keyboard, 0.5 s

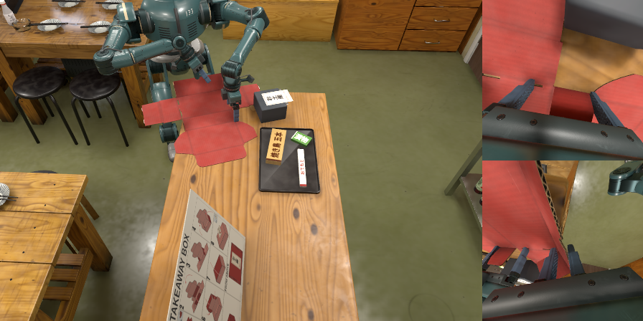R -156 1041 1350, 53 84 -11, -27 29 92, 20. L -39 1075 1180, 0 100 0, 27 0 -96, 104. Base. Camera 1940, 0 77 64, 100 0 0

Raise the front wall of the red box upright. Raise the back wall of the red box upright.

R> d9 r13 s25 i16 q1 l6 x13
